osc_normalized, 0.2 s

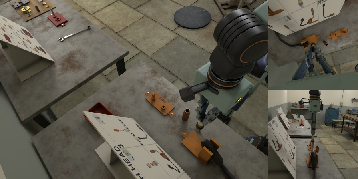R 532 -177 213, -1 1 -100, -23 -97 -1, 10. Camera 812 -141 699, -38 -43 -82, -66 75 -8

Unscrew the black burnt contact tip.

[0.001, 0.003, 0.000, 0.007, -0.007, 0.592, 1.00]
